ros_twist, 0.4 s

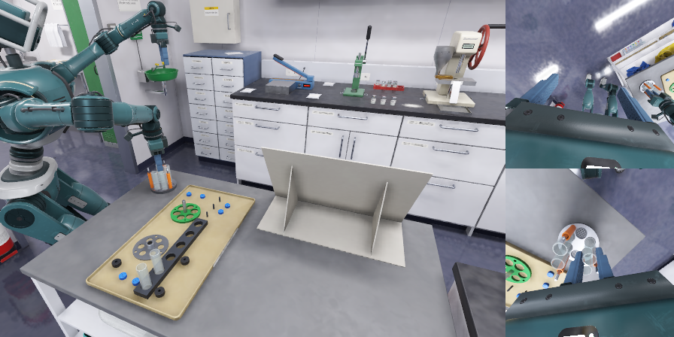R 405 -187 80, 0 0 -100, -6 100 0, 23. L 531 233 405, 0 0 -100, 0 -100 0, 110. Base. Camera 388 -1202 592, 33 81 -49, 92 -38 -2

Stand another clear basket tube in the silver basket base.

right_twist: {linear: {x: 0.000, y: 0.000, z: -0.013}, angular: {x: 0.00, y: 0.00, z: 0.00}}
right_gripper: {position: 0.018}
left_twist: {linear: {x: 0.000, y: 0.000, z: 0.000}, angular: {x: 0.00, y: 0.00, z: 0.00}}
left_gripper: {position: 0.110}
cmd_vel: {linear: {x: 0.000, y: 0.000}, angular: {z: 0.000}}
